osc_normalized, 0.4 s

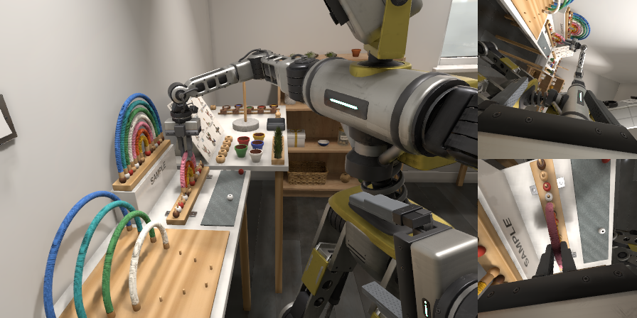R 311 -543 162, 0 0 -100, -88 47 0, 15. L 249 233 329, -9 -96 -25, 6 -26 96, 110. Base. Camera 488 456 587, -31 -85 -42, -93 37 -5

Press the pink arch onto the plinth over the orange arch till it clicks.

[-0.001, -0.002, -0.128, 0.000, 0.000, 0.000, 1.00, 0.000, 0.000, 0.000, 0.000, 0.000, 0.000, -1.00, 0.000, 0.000, 0.000]
